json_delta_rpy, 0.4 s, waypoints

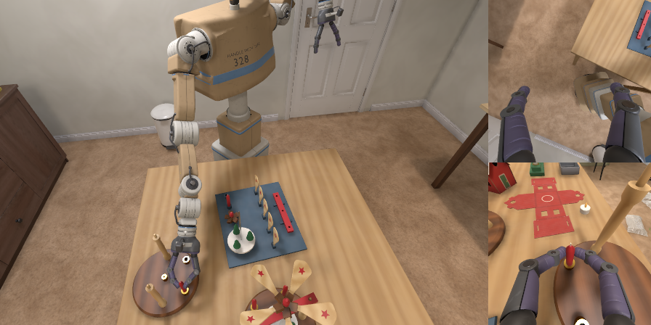R 456 -747 90, 49 -65 -58, -80 -60 1, 8, tips 0 -12 145, 0 13 146. L 290 301 459, 33 -11 -94, -23 -97 3, 126, tips 0 75 146, 0 -74 147. Base. Camera 811 -807 920, -49 50 -71, 74 67 -3

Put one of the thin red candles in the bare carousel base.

{"right": {"position": {"x": 0.0, "y": -0.2, "z": -4.1}, "rotation": {"roll": 0.2, "pitch": 0.1, "yaw": 0.0}, "thumb": {"thumb_x": 0.0, "thumb_y": -2.1, "thumb_z": 0.0}, "index": {"index_x": 0.0, "index_y": 1.1, "index_z": 0.1}}, "left": {"position": {"x": 0.1, "y": -0.2, "z": 0.0}}}
